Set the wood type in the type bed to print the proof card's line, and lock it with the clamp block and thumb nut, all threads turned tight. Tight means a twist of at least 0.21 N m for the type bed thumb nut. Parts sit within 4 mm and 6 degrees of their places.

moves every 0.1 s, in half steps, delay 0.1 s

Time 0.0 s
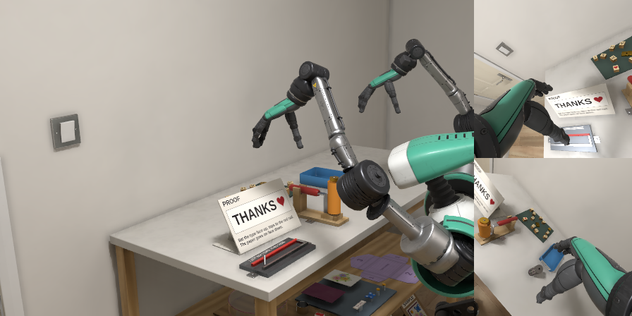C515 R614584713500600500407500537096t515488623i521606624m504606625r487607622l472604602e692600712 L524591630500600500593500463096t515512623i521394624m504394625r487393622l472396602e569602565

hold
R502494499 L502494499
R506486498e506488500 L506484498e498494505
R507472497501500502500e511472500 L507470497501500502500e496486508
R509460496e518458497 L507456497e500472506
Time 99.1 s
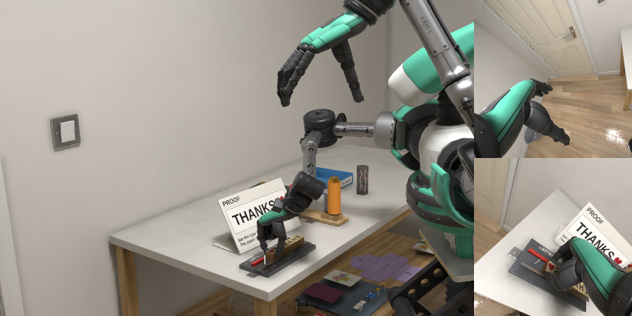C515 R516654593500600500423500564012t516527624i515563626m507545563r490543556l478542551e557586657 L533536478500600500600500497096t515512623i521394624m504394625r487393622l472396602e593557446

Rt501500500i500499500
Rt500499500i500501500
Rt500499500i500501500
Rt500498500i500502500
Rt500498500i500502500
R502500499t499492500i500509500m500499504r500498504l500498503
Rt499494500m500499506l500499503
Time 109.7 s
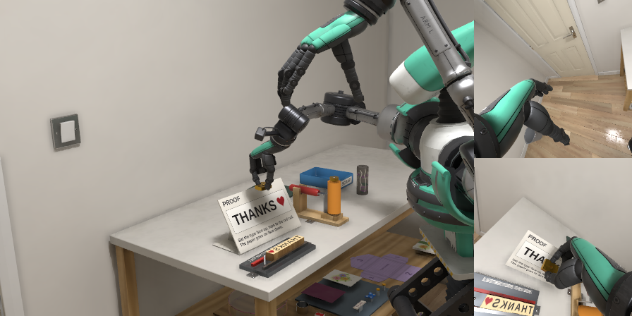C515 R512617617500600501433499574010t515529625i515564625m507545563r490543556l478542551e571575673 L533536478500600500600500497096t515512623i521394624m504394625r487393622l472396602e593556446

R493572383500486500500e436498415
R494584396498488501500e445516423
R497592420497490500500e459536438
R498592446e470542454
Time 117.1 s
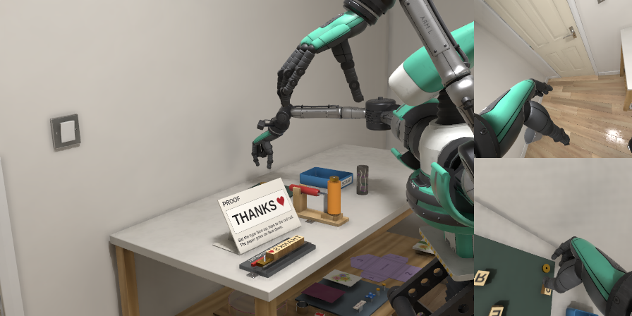C515 R518638750501600500432501573027t515518625i515575625m507544574r490541566l479539560e610584692 L533536478500600500600500497096t515512623i521394624m504394625r487393622l472396602e593556446

R498550537
R498538515
R495518504
hold
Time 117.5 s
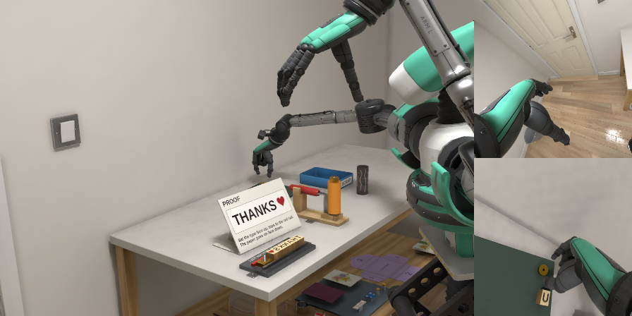C515 R518648757500600500433500574027t515518625i515575625m507544574r490541566l479539560e603585691 L533536478500600500600500497096t515512623i521394624m504394625r487393622l472396602e593556446

hold
hold
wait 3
R500516500
R503532500502500499500
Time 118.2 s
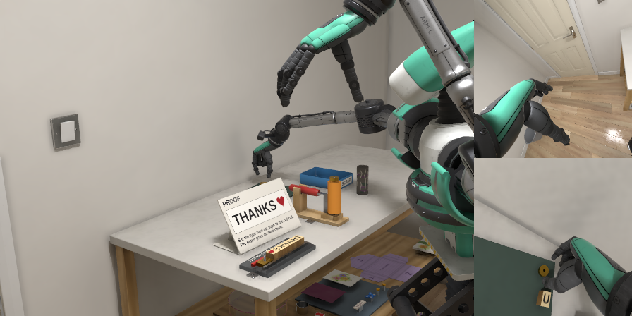C515 R517648757500600500433500574027t515518625i515575625m507544574r490541566l479539560e602586691 L533536478500600500600500497096t515512623i521394624m504394625r487393622l472396602e593556446

R503540500
R501536502
R500528500
R500518500
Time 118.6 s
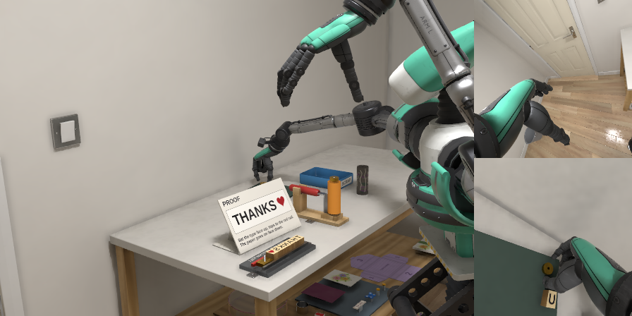C515 R518655757500600501432500574027t515518625i515575625m507544574r490541566l479539560e601587690 L533536478500600500600500497096t515512623i521394624m504394625r487393622l472396602e593556446

hold
R500502500
hold
hold
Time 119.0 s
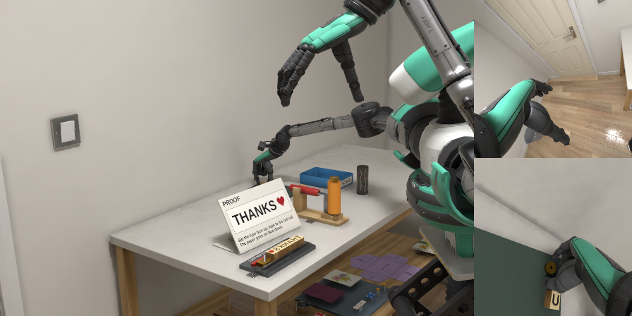C515 R518657757500600501433499574027t515518625i515575625m507544574r490541566l479539560e600588690 L533536478500600500600500497096t515512623i521394624m504394625r487393622l472396602e593556446

Rt500506500i500495500
hold
hold
Rt500506500i500494500
Rt500506500i500494500
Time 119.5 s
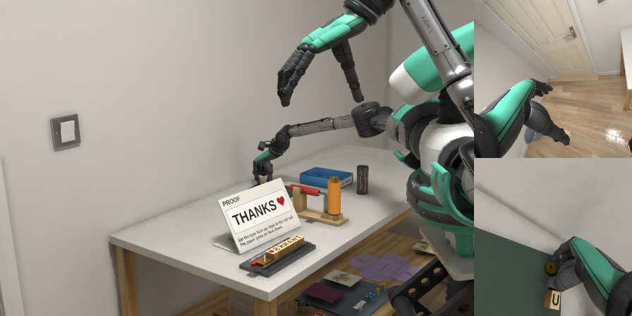C515 R518657757500600501433500574021t514521625i515572626m507544574r490541566l479539560e600588690 L533536478500600500600500497096t515512623i521394624m504394625r487393622l472396602e593556446

Rt500507500i500494500
Rt501507499i501493499
Rt501507499i501492499
Rt500505499i500498500
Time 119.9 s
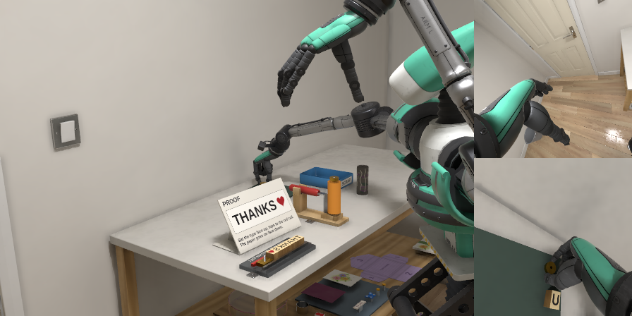C515 R518657757500600500433500574014t515526625i515566626m507544574r490541566l479539560e600588690 L533536478500600500600500497096t515512623i521394624m504394625r487393622l472396602e593556446

Rt501509498i501494499r500500499l500500499
Rt502515496i502487496m500500497r500500497l500500498
Rt502520494i503482494l501500497
R500500500m500500497r500500497
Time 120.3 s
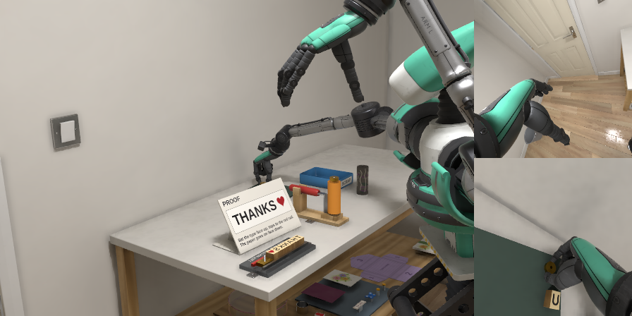C515 R518657757500600501433500574012t515528625i515565626m507544572r490541564l479539558e600588690 L533536478500600500600500497096t515512623i521394624m504394625r487393622l472396602e593556446

R500496500m500500497r500500497l501501497
R500482500m500500497
R500464500m500500497r499500497l500500498
R502454499m500500497r499500497l500500498
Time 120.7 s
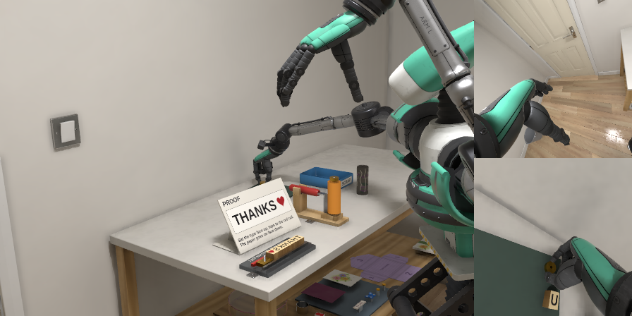C515 R518655757500600501433500574011t514528624i516565626m507544569r491540561l480540555e601588690 L532536478500600500600500497096t515512623i521394624m504394625r487393622l472396602e593556446

R502460499
R500474500m500500497r500501497l500501498
R500488500
hold
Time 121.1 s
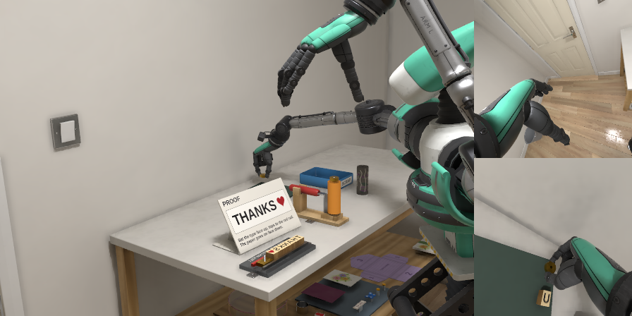C515 R518648757500600501433500574011t514528624i516565626m507544565r490541558l479540553e603586691 L533536478500600500600500497096t515512623i521394624m504394625r487393622l472396602e593556446

Rt503518495m500501498r500501499l500501499
hold
hold
R501478492r500501499l500501499
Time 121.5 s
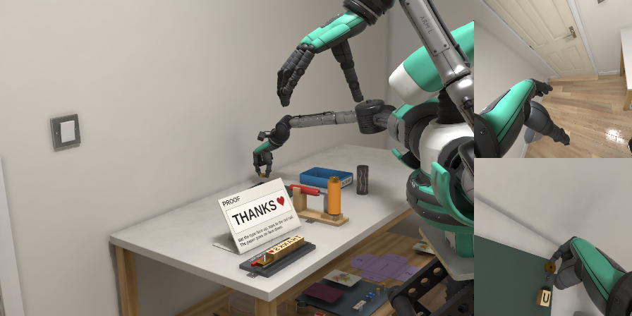C515 R518648757500600501433500574012t515528625i516565626m507545563r490542557l478541551e603586691 L533536478500600500600500497096t515512623i521394624m504394625r487393622l472396602e593556446

R499454477500498500500
R496432450500496500500
R497424420500492500500
R497424396500488500500
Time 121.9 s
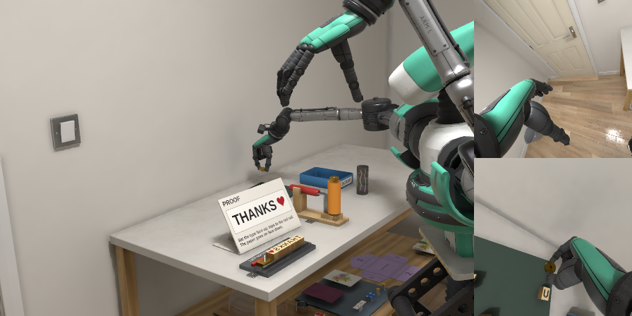C515 R517639750500600501431500573012t515528625i516565626m507545563r490542556l478542551e607584692 L533536478500600500600500497096t515512623i521394624m504394625r487393622l472396602e593556446

R496428381500486500500
R495438374499486498500
R493444371499486498500
R493450368499486498500e514504501
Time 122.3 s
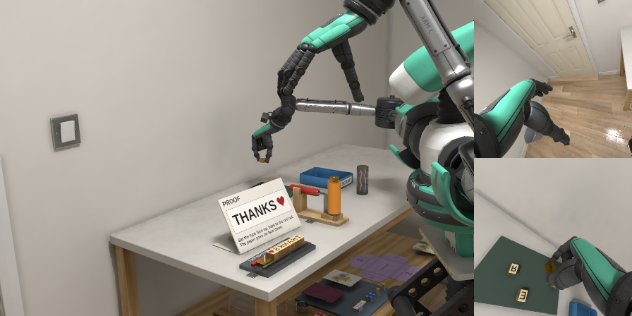C515 R517625727499600501425499566012t515528625i516565625m507545563r490542556l478542551e618584693 L533536478500600500600500497096t515512623i521394624m504394625r487393622l472396602e593556446

R493454365499486498500e504504499
R495460364499486498500e494500500
R493462362499484498500e486492499
R492466361499484498500
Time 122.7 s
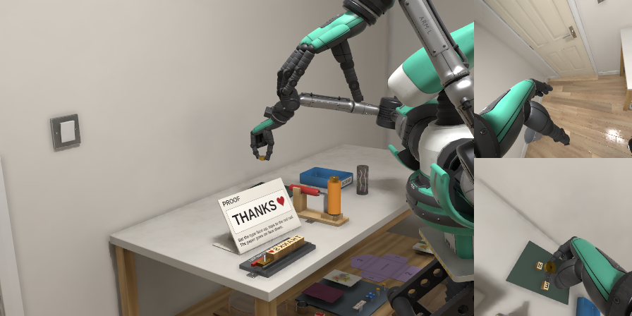C515 R516617700499600502419498559012t515528625i516565625m507545563r490542556l478542551e620584693 L532536478500600500600500497096t515512623i521394624m504394625r487393622l472396602e593557446

R493470359499484498500
R493476359497486497500
R492480358497486497500e451480495 Le498500501
R491484359499484498500e442474492
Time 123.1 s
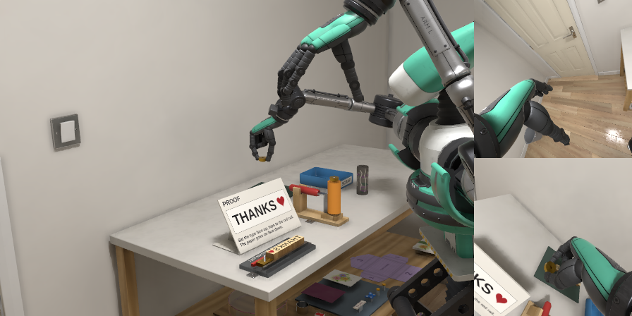C515 R515611673500600501414499551012t515528625i516565625m507545563r490542556l478542551e614582693 L533536478500600500600500497096t515512623i521394624m504394625r487393622l472396602e593556446

R492486361500484500500e438470488
R493494359499484498500e430470481
R495498358499484498500
R493506359500484500500
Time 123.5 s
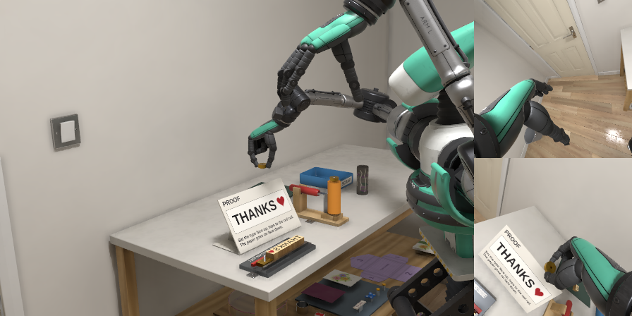C515 R514609648500600501409499542012t515528625i516565625m507545563r490542556l478542551e602577690 L533536478500600500600500497096t515512623i521394624m504394625r487393622l472396602e593556446

R492514361498486501500
R493524362497486500500e411476450
R493534365497486500500e412478442
R493548371500486500500e412486439
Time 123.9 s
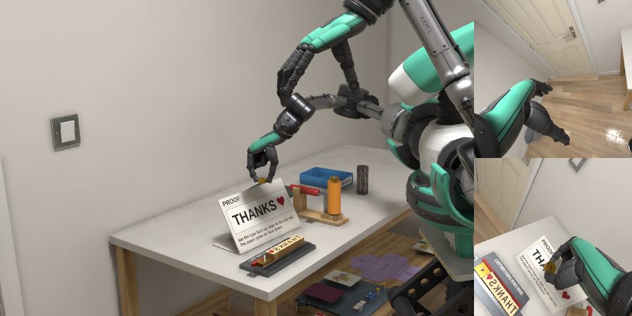C515 R512612617500600501405500532012t515528625i516565625m507545563r490542556l478542551e585572682 L533536478500600500600500497096t515512623i521394624m504394625r487393622l472396602e593556446

R494566378500486500500e416504432
R494584393500488500500e426516434
R496600410498490501500e438530442
R498604438498492501500e455538455
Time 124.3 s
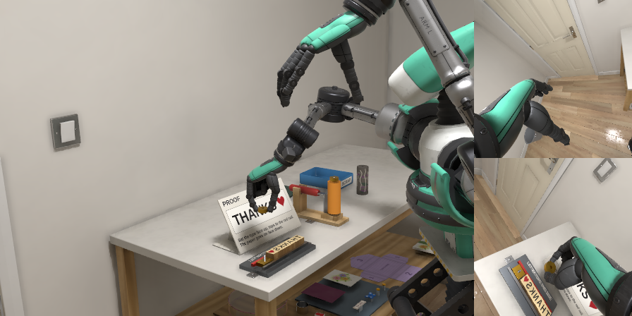C515 R511627593501600502403500523012t515528625i516565625m507545563r490542556l478542551e568571669 L532536478500600500600500497096t515512623i521394624m504394625r487393622l472396602e593556446

R498600462e469542471
R498584483e481536482
R499564493
R502534499
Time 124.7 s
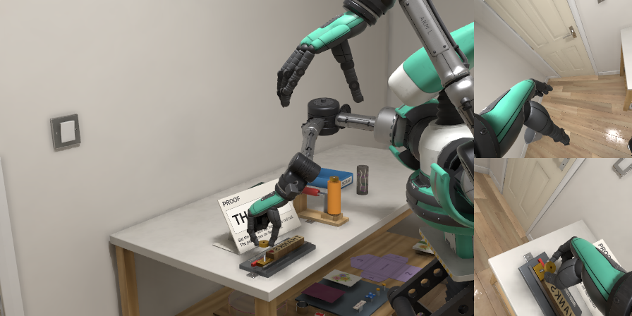C515 R511645586500600501402500521012t515528625i516565625m507545563r490542556l478542551e560578661 L532536478500600500600500497096t515512623i521394624m504394625r487393622l472396602e593557446

hold
hold
hold
hold
R500504500498500501500
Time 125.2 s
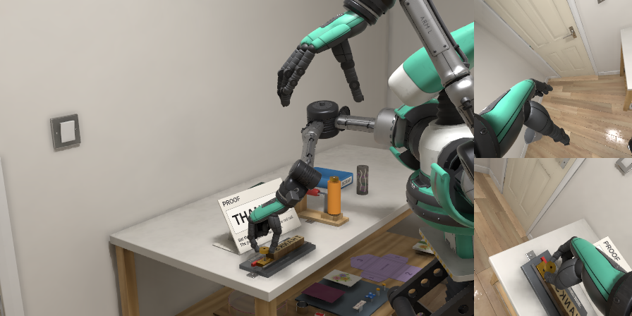C515 R511648586500600501402500521012t515528625i516565625m507545563r490542556l478542551e560581660 L533536478500600500600500497096t515512623i521394624m504394625r487393622l472396602e593557446

R501506502
R501508502498498501500
R501506502
R500510500
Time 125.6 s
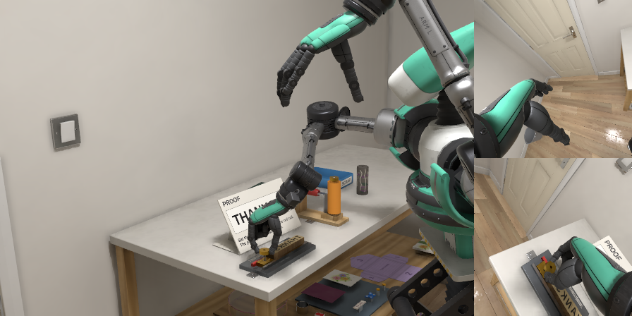C515 R511649586499600500402499520012t515528625i516565625m507545563r490542556l478542551e560581661 L533536478500600500600500497096t515512623i521394624m504394625r487393622l472396602e593557446

R500510500
hold
R500502500
hold
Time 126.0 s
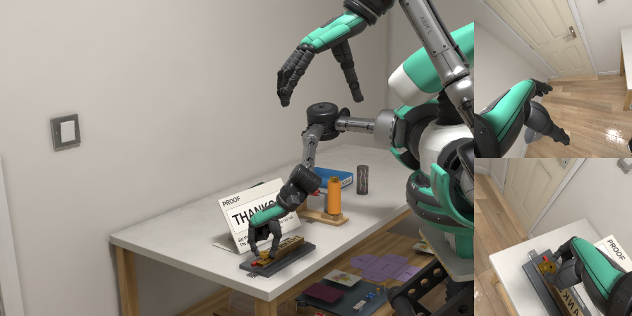C515 R511651586499600500402499520012t515528625i516565625m507545563r490542556l478542551e560582661 L533536478500600500600500497096t515512623i521394624m504394625r487393622l472396602e593557446

hold
R500504500
R500508500
R500510500
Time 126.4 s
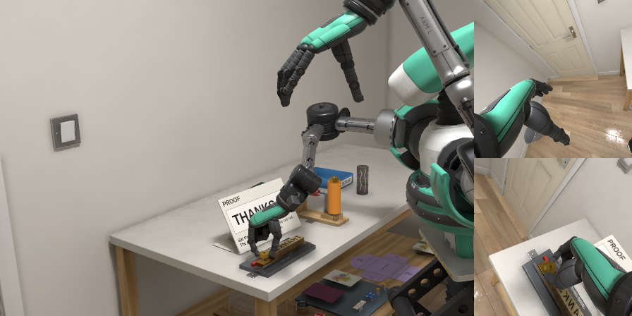C515 R511651586499600500402499520012t515528625i516565625m507545563r490542556l478542551e560582661 L533536478500600500600500497096t515512623i521394624m504394625r487393622l472396602e593557446

R500508500500506500500
R500504500500532500500
R500502500498560501500e472508453
R500502500500578500500
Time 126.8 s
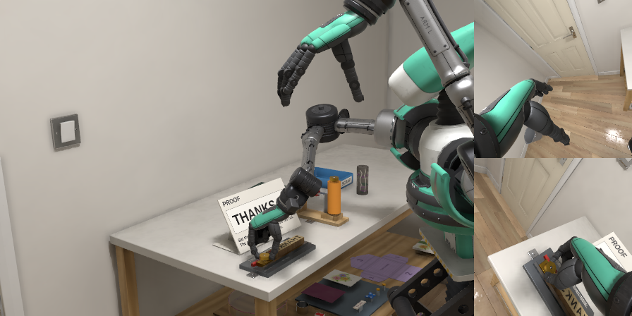C515 R511653586499600500404499527012t515528625i516564625m507545563r490542556l478542551e559584659 L533536478500600500600500497096t515512623i521394624m504394625r487393622l472396602e593557446

R500500500500582500500
R500502500500582500500t505518495i502482494e470518436
R500502500500582500500e473496433
R502500499500582500500e475474429
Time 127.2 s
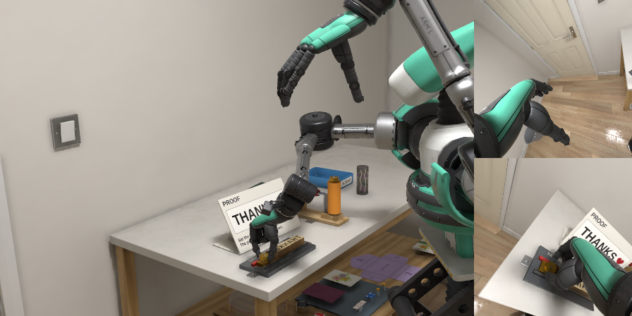C515 R511653586499600499432500573012t514528625i516564625m507545563r490542556l478542551e553587647 L533536478500600500600500497096t515512623i521394624m504394625r487393622l472396602e593557446

R502500499500576500500e481466436
R502500499502550499500
R499500498502522499500
hold
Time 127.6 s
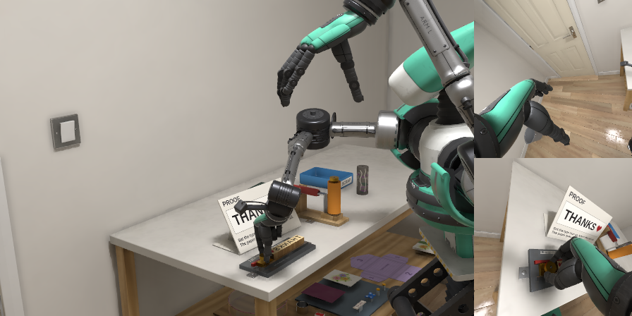C515 R511653586499600500474500596012t516528625i515565625m507545563r490542556l478542551e549582636 L533536478500600500600500497096t515512623i521394624m504394625r487393622l472396602e593556446

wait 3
Rt501513496i502486496
Rt501505499i501495499
Rt500499500i500501500
Rt501499500i500501500
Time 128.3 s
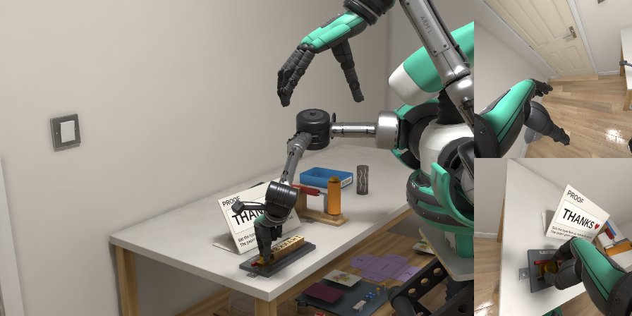C515 R511653586500600500475500597014t515527625i515567626m507545563r490542556l478542551e549582635 L533536478500600500600500497096t515512623i521394624m504394625r487393622l472396602e593556446

Rt501498500i500501500
Rt500497500i500501500
Rt500496500i500504500m500499502r500499502l500499501
Rm500499506r500497503
Ri500502500m500498507r500498506l501498505
Rt499500500m500499507l501499503
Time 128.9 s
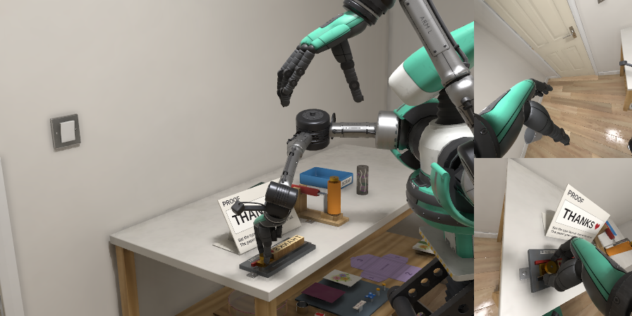C515 R511653586500600500475500597019t516523625i515571626m507544567r490540558l478541552e549582635 L533536478500600500600500497096t515512623i521394624m504394625r487393622l472396602e593556446

R501496502m499500505r500500503l501499506
R501480502m499500502r500500502l500499504e500474497
R500466500m500500502r500500502l500499504e502456496
R500470500m500501502r500500502e502464496
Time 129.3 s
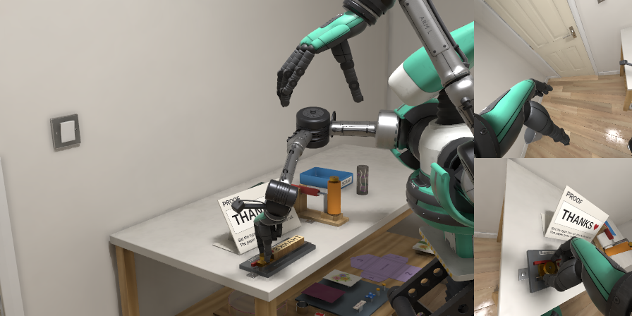C515 R511651586500600500476499597019t515523625i515571626m506543572r490540563l479539558e549581635 L532536478500600500600500497096t515512623i521394624m504394625r487393622l472396602e593556446

Rm500501502r500500502
Rr500500502
hold
hold
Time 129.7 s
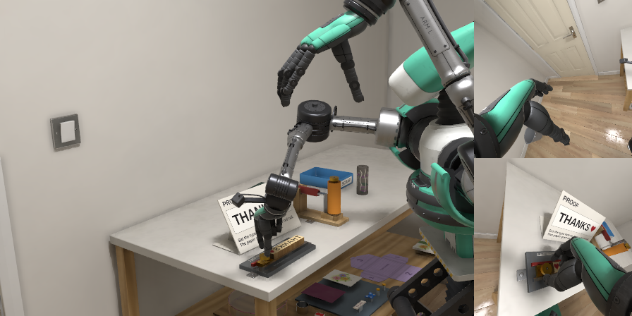C515 R511649586500600500475500597019t515523625i515571626m506544574r490540565l478539559e550576635 L533536478500600500600500497096t515512623i521394624m504394625r487393622l472396602e593556446

R500500500500458500500t500507500i500493500
R500502500499414498500t500512500i501488500e517476549
R500500500499390498500t501505499i501494499
R501500502500388500500t500501500i500497500e535472579
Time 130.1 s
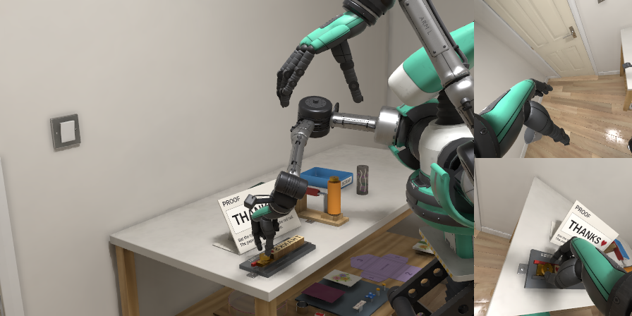C515 R511649586500600500442500582007t515531625i515563626m506544574r490540566l479539559e551574640 L532536478500600500600500497096t515512623i521394624m504394625r487393622l472396602e593557446

R501500502500388500500t500503500i500497500
R500500500500388500500t500505499i500494499m500500499e550480587
R500500500499388498500t500501500i500497500m500499500
R500500500500396500500t500502499i500497499
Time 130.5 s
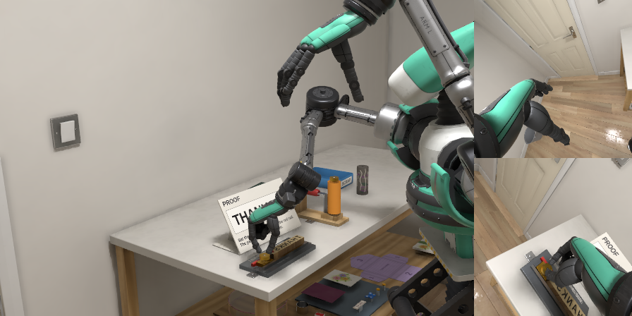C515 R511649586500600500402500519002t515534624i516558625m506544574r490540566l479539559e558570655 L533536478500600500600500497096t515512623i521394624m504394625r487393622l472396602e593557446

R501498502500432500500t500507498i501492498m500500499r500500499l500500499
R500498500498470501500t500501500i500499500m500501500r499500500l501500500
Rt501505499i501495499m500500499r500500499l500500499
Rt500497501i499505501m500500501r500500501l500500501
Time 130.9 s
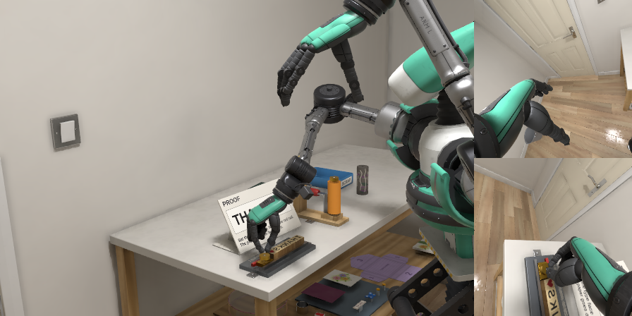C515 R511649586499600500402499478000t515537623i516554625m506544574r490540565l479539559e565570666 L533536478500600500600500497096t515512623i521394624m504394625r487393622l472396602e593557446

Rt500498501
hold
hold
R501502502500462497500e513490512
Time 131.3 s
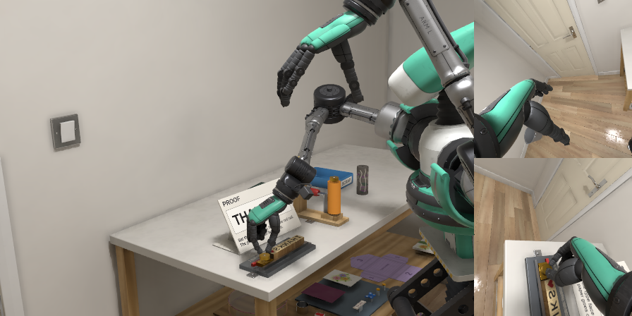C515 R511649586499600500402499478000t515535624i516558625m506544574r490540566l478539560e566570666 L533536478500600500600500497096t515512623i521394624m504394625r487393622l472396602e593557446

R504504502500424497500
R503502503499412498500e524478519 Le502502499
R501500502499422498500
R497498500500430500500
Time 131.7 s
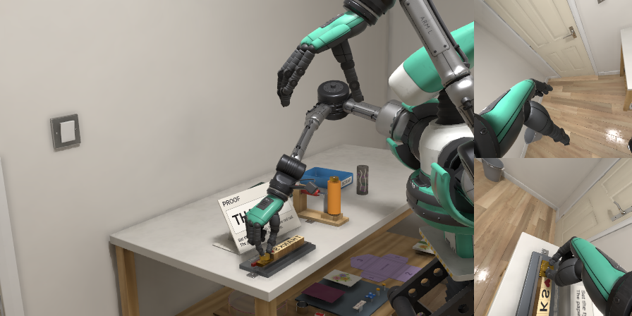C515 R512650586501600500418501443001t515535624i516558625m506544574r490540566l478539560e569568669 L533536478500600500600500497096t515512623i521394624m504394625r487393622l472396602e593557446

R497498497498432501500e503542516
R500498497497432500500e502574520
R503500500499430498500e496590514
R501498502500420500500
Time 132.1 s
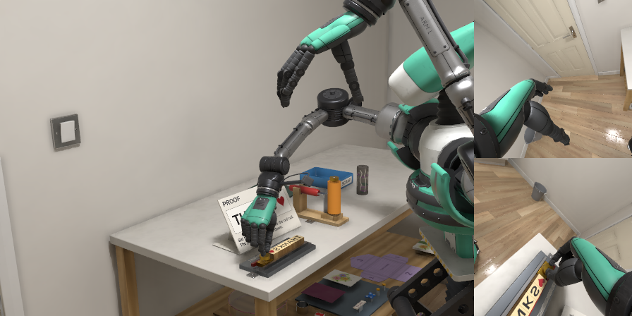C515 R511649585500600500458500409001t515535624i516558625m506544574r490540566l478539560e569574671 L532536478500600500600500497096t515512623i521394624m504394625r487393622l472396602e593557446

R501504502500408500500
R499500498497422500500
R500512497499458498500
R500516500500512500500
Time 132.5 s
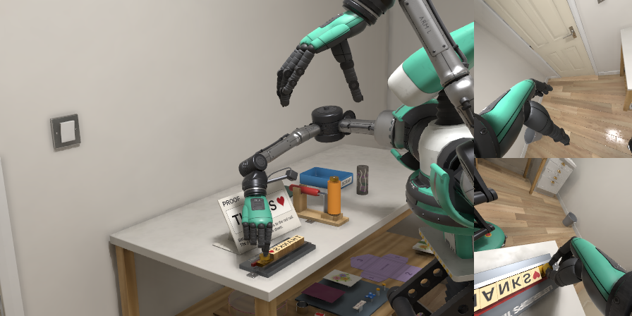C515 R511650586500600499509499400001t515535624i516558625m506544574r490540566l478539560e565585667 L532536478500600500600500497096t515512623i521394624m504394625r487393622l472396602e593557446

R501514502503564500500
R503514503500588500500
R501514502500586500500e527460524
R501514502500578500500
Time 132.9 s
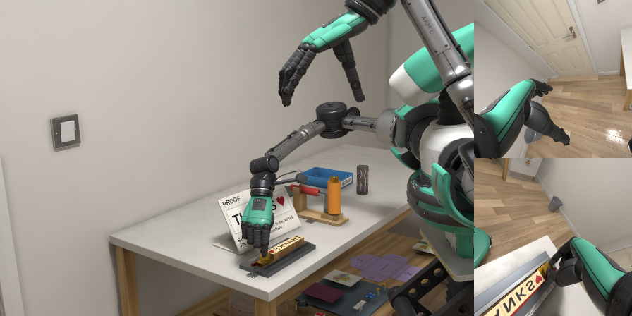C515 R511650586500600500470500405001t514535624i516558625m506544574r490540566l478539560e568583671 L533536478500600500600500497096t515512623i521394624m504394625r487393622l472396602e593557446

R501514502500576500500
R501514502500578500500e503494503
R501514502500580500500
R501514502500588500500t503500501
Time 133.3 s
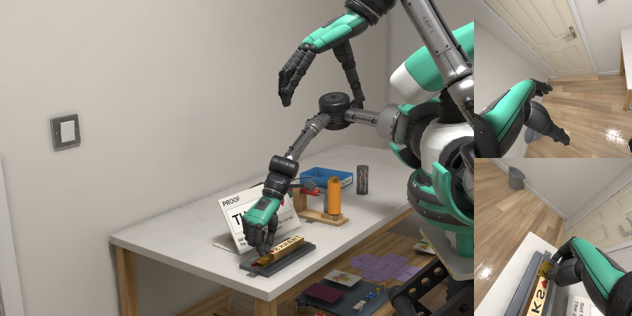C515 R511650586500600500427500432001t513535624i516558625m506544574r490540566l478539560e570577672 L533536478500600500600500497096t515512623i521394624m504394625r487393622l472396602e593556446

R501512502498598501500i500500501
R501512502500606503500e456514453
R500512500500608503500t502499500e445510434
R500512500500608500500e442510425
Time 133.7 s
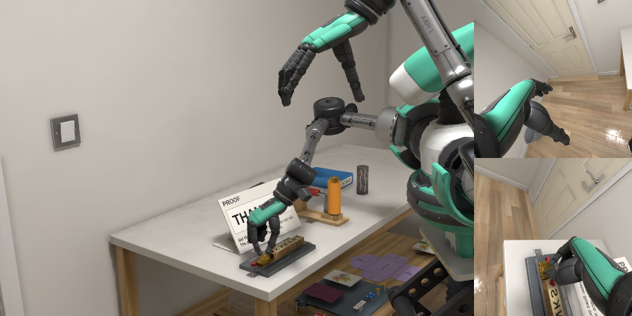C515 R511650586500600500400500492000t515536625i516559626m506544574r490540566l478539560e566580668 L533536478500600500600500497096t515512623i521394624m504394625r487393622l472396602e593556446

R500512500500608500500t502498500e444518419
R500512500500608500500i500501500e449522412
R503512500501608502500i500501499e456528414
R503512500502608499500e463510413
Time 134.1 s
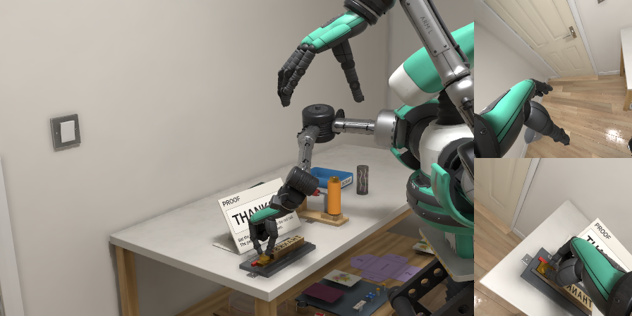C515 R511650586500600499415501553001t515535624i516558626m506544574r490540566l478539560e556582653 L533536478500600500600500497096t515512623i521394624m504394625r487393622l472396602e593557446

R502510499502604499500e470498417
R502502499503570500500e482492444
R502494499501526502500t500504499i500495499m500500499r500500499l501500499
R500492500501466502500t500509497i501489497m500500497r500500497l501500497
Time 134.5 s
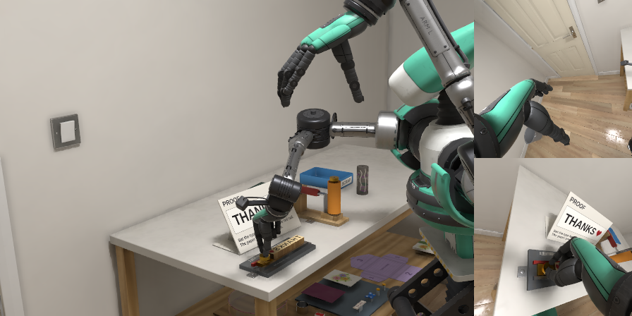C515 R512650586501600500467500594001t516536624i516560625m506544574r490540566l478539560e550583639 L533536478500600500600500497096t515512623i521394624m504394625r487393622l472396602e593557446

R498494501498416501500t500514495i502485495
R500496503500386500500t499496501i499504501m500500501r500500501l500500501e532466579
R500498503500378500500l500500502
R500500500500378500500e551476591
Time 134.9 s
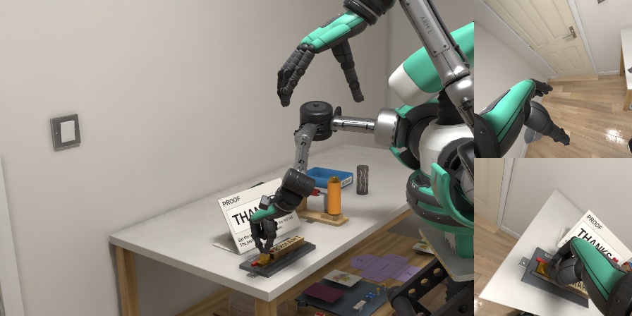C515 R511649586501600500421501562000t515540623i516554624m506544573r490540565l479539558e553579647 L533536478500600500600500497096t515512623i521394624m504394625r487393622l472396602e593557446

R500500500498378501500t500497501
R500500500497378500500e563490583
R500500500499380498500
R502498499499392498500
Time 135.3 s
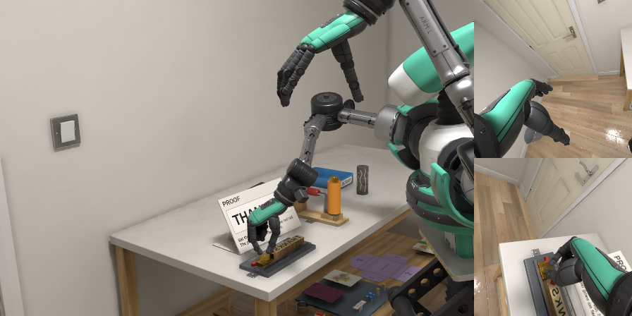C515 R511650586501600501401501483001t515535624i516558625m506544574r490540566l479539559e564575665 L533536478500600500600500497096t515512623i521394624m504394625r487393622l472396602e593557446

R500498500497408500500e529488527
R500500500497418500500
R498498501497422500500
R500500500497424500500
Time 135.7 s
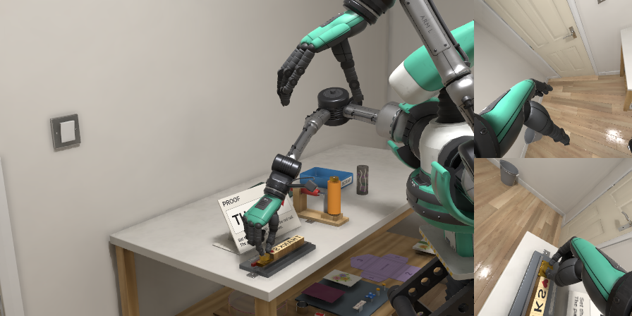C515 R512649586500600501431501428001t515535624i516558625m506544574r490540566l479539559e570573671 L533536478500600500600500497096t515512623i521394624m504394625r487393622l472396602e593556446

R499498498497426500500e495552504
R499498498499418498500e488582495
R500500500499404498500e476586479
R500500500496408498500
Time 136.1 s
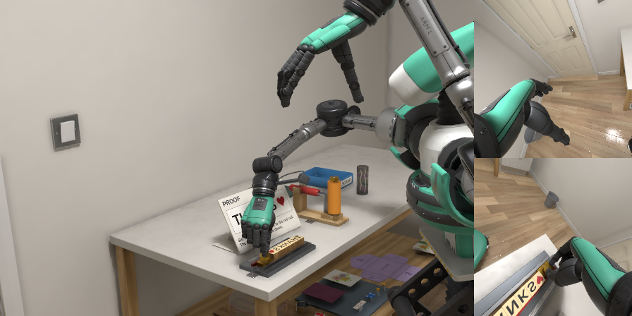C515 R511649586500600501478501403001t515535624i516558625m506544574r490540566l479539559e569582671 L533536478500600500600500497096t515512623i521394624m504394625r487393622l472396602e593557446

R502512499497444500500
R502514499500494500500
R500514500503550500500
R500514503502584499500
